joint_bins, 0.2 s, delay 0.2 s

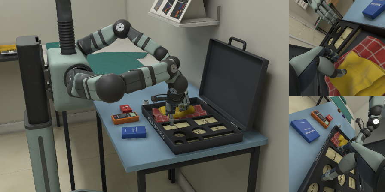R joints 162 75 26 110 61 -42 -125, 387 -328 899, -1 1 -100, 24 97 0, 81, tips 12 -11 103, 17 87 105, 4 89 105, -10 90 102. L joints 122 -13 33 72 -13 -32 -56, 503 -151 858, 3 -1 -100, -2 100 -1, 38, tips 12 -14 105, 17 -64 106, 3 -64 105, -11 -64 102. Torso joints 612. Base. Camera -72 -1476 1484, 28 89 -37, 95 -31 -2

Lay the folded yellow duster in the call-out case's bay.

128 128 128 128 128 128 128 255 128 128 128 128 128 128 128 128 128 128 128 128 129 131 131 132 133 129 124 120 128 128 128 128 128 128 128 128 128 128 128 128 128 128 128 128
